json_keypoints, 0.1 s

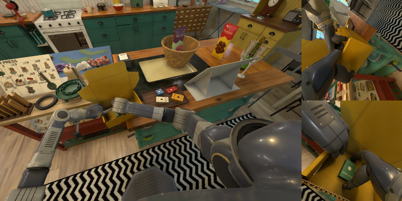R 552 74 26, 6 2 -100, 97 23 7, 86, tips 15 -5 124, 24 96 126, 6 96 126, -10 40 64, -22 40 59. L 550 171 23, 42 -13 -90, -7 98 -18, 3, tips 10 -37 121, 19 -56 124, 4 -55 126, -13 -56 121, -29 -56 110. Base. Head -17 51. Camera 107 -21 638, 60 -18 -78, -29 -96 0
{"right": {"points": [544.2, 72.0, 146.0, 500.1, 61.9, 22.8, 603.3, 86.5, 29.8], "thumb": [15.1, -5.4, 124.4], "index": [23.6, 96.0, 125.8], "middle": [6.4, 95.9, 125.6], "ring": [-9.6, 40.0, 63.8], "little": [-21.7, 39.5, 58.5]}, "left": {"points": [499.5, 186.7, 130.7, 549.6, 182.6, 21.1, 551.3, 159.7, 25.2], "thumb": [10.5, -36.9, 121.3], "index": [19.1, -56.0, 123.7], "middle": [4.1, -54.6, 126.3], "ring": [-12.5, -55.6, 121.3], "little": [-29.2, -56.1, 109.7]}, "base": [0.0, 0.0, 0.000], "head": [-0.293, 0.896]}

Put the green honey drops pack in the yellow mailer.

{"right": {"points": [544.6, 70.9, 189.5, 501.3, 61.0, 66.3, 603.1, 85.2, 73.2], "thumb": [15.1, -3.4, 124.4], "index": [23.5, 95.3, 125.8], "middle": [6.4, 96.8, 125.5], "ring": [-9.6, 40.0, 65.8], "little": [-21.4, 39.6, 59.1]}, "left": {"points": [499.5, 186.7, 131.3, 549.8, 180.8, 22.1, 551.3, 161.2, 25.7], "thumb": [11.3, -58.0, 112.2], "index": [20.4, -43.7, 118.4], "middle": [4.7, -44.9, 121.4], "ring": [-12.1, -54.5, 121.1], "little": [-28.1, -53.5, 108.9]}, "base": [0.0, 0.2, 0.000]}
